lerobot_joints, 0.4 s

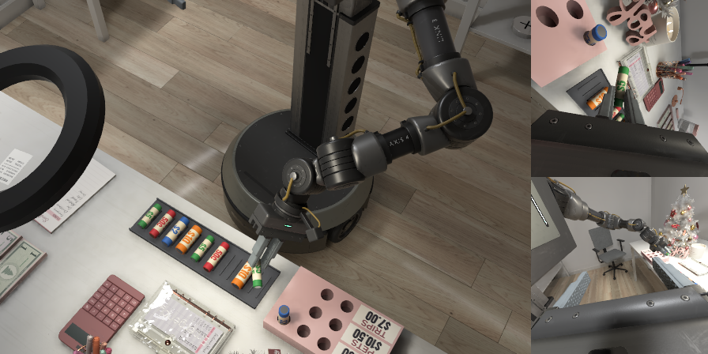R joints 26 49 -36 142 -39 8 -117, 315 -61 367, -3 99 -10, 100 4 5, 110. L joints 42 58 -59 97 -35 -40 -22, 611 418 127, 66 3 -75, 68 -46 57, 18. Torso joints 799. Camera 993 811 1209, -41 -40 -82, -70 71 0
{"right_j1.pos": 26.4, "right_j2.pos": 48.8, "right_j3.pos": -36.0, "right_j4.pos": 142.4, "right_j5.pos": -38.9, "right_j6.pos": 8.1, "right_j7.pos": -116.9, "right_grip.pos": 100, "left_j1.pos": 42.5, "left_j2.pos": 57.5, "left_j3.pos": -59.3, "left_j4.pos": 96.9, "left_j5.pos": -35.2, "left_j6.pos": -39.9, "left_j7.pos": -21.9, "left_grip.pos": 16, "t1.pos": 798.9}

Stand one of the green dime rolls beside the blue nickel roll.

{"right_j1.pos": 26.4, "right_j2.pos": 48.8, "right_j3.pos": -36.0, "right_j4.pos": 142.4, "right_j5.pos": -38.9, "right_j6.pos": 8.1, "right_j7.pos": -117.0, "right_grip.pos": 100, "left_j1.pos": 32.3, "left_j2.pos": 64.1, "left_j3.pos": -46.5, "left_j4.pos": 92.7, "left_j5.pos": -27.9, "left_j6.pos": -24.0, "left_j7.pos": 13.4, "left_grip.pos": 0, "t1.pos": 799.0}
